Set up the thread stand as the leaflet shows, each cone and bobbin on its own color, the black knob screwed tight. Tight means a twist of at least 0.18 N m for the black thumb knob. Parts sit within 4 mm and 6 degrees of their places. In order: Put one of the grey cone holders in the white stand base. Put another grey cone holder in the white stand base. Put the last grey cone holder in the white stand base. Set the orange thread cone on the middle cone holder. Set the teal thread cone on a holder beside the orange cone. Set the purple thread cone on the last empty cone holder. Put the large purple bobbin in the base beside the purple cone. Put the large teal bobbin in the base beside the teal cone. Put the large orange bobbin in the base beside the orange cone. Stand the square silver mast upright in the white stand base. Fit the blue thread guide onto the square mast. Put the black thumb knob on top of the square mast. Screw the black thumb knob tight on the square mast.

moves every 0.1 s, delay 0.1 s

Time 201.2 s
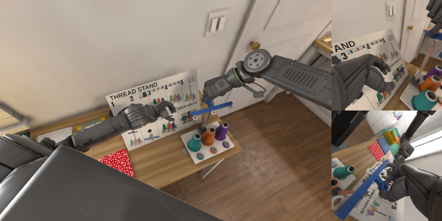C557 R544614339487594532408500461011t514523604i513555605m505538552r492536546l482535542e604555273 L511636335561579497495500400027t513481604i520441605m505441605r492466556l482467550e415609279 E523556

R517500500495493496500
R518500500495492495500
R515500499496493496500
R511499499497494497500t499513496m500500501
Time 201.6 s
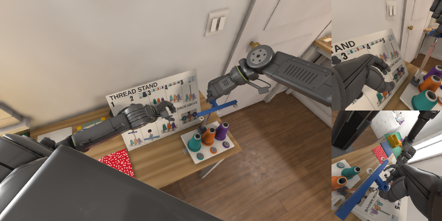C557 R548614339488596527411502454011t514523604i513555605m505538552r492536546l482535542e602555274 L511636335561579497495500400027t513481604i520441605m505441605r492466556l482467550e415609279 E523556

R506500498
R503501498
R501504498
R501505499
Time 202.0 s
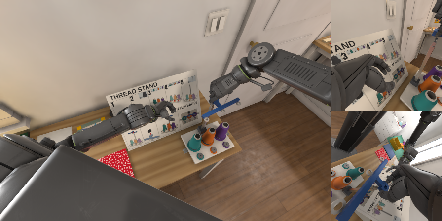C557 R551614339489596524413502451011t513524604i513555605m505538553r492536546l482535542e601555275 L511636335561579497495500400027t513481604i520441605m505441605r492466556l482467550e415609279 E523556

R500506499
R500507499
R500506498
R500506498
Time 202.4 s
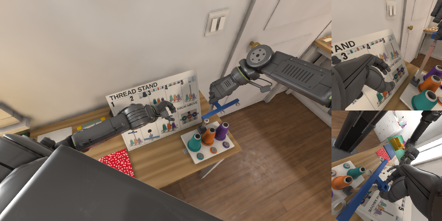C557 R551616339489596524413502451011t513524604i513555605m505538553r492536546l482535542e601556276 L511636335561579497495500400027t513481604i520441605m505441605r492466556l482467550e415609279 E523556

hold
hold
R500501499
hold
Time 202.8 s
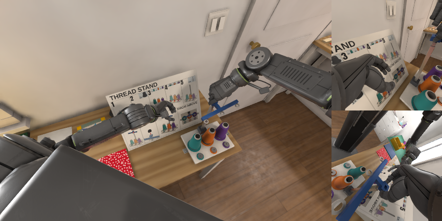C557 R551618339489596524413502451011t513524604i513555605m505538553r492536546l482535542e601557276 L511636335561579497495500400027t513481604i520441605m505441605r492466556l482467550e415609279 E523556

hold
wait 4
R500500498499502501500
R501500498498505502500
R501502497497507503500
